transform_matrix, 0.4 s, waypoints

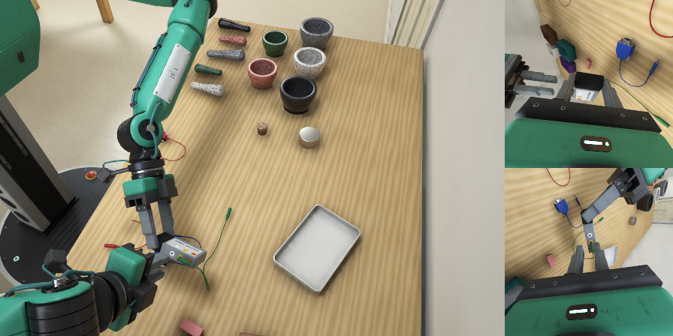R 687 -204 960, 1 69 -72, 1 72 69, 20. L 637 -139 907, 50 -62 -60, 3 71 -71, 50. Camera 943 -374 1579, -26 55 -79, 91 42 0
right matrix: -1.000 0.007 0.009 0.687 0.011 0.723 0.691 -0.204 -0.002 0.691 -0.723 0.960; gripper: 0.020
left matrix: -0.864 0.026 0.502 0.637 -0.340 0.706 -0.621 -0.139 -0.371 -0.708 -0.602 0.907; gripper: 0.050

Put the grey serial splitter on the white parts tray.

right matrix: -1.000 0.005 0.004 0.685 0.007 0.724 0.689 -0.238 0.001 0.689 -0.724 0.994; gripper: 0.065
left matrix: -0.856 0.103 0.507 0.715 -0.164 0.875 -0.455 -0.069 -0.490 -0.473 -0.732 0.897; gripper: 0.040
